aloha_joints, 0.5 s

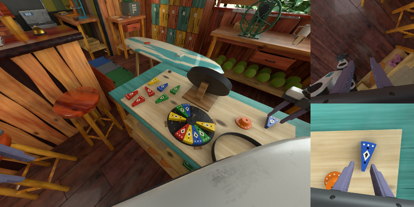R joints 97 100 -109 62 -85 78 32, 234 -745 88, 1 1 -100, -94 -34 -1, 45. L joints 51 81 -43 128 91 -100 -52, 330 349 183, 0 0 -100, 99 -13 0, 45. Torso joints 392. Base. Head -18 49. Camera 144 -25 558, 63 -21 -75, -31 -95 0
[0.897, 1.410, -0.757, 2.237, 1.589, -1.748, -0.913, 0.35, 1.689, 1.751, -1.907, 1.090, -1.477, 1.368, 0.557, 0.35, 0.392, 0.000, 0.000, 0.000, -0.319, 0.851]

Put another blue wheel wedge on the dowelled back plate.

[0.898, 1.408, -0.757, 2.236, 1.588, -1.750, -0.912, 0.35, 1.666, 1.692, -1.965, 0.961, -1.404, 1.320, 0.518, 0.35, 0.392, 0.000, 0.000, 0.001, -0.318, 0.851]
